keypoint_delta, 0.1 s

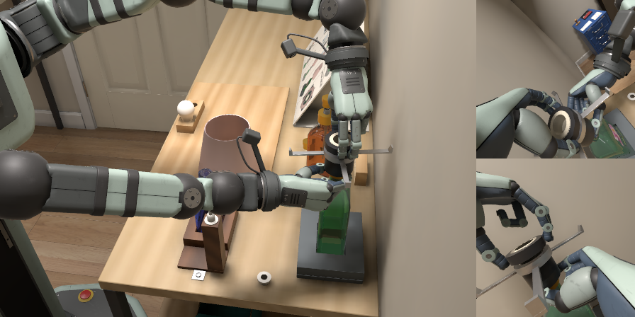R 136 558 623, 66 20 73, 74 1 -67, 14, tips 13 21 104, 13 58 105, 5 38 53, -8 36 47. L 139 493 625, 0 100 0, -10 0 100, 51, tips 13 -7 104, 20 -70 105, 5 -71 105, -9 -36 46. Base. Camera 1545, -3 64 77, 100 5 0

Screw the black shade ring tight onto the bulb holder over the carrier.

R500501500510501490489501509t504539480i508461478m500500500r500499501 L498499499473500502529500498t500506500i500494500m500493500r500501503 B500500500
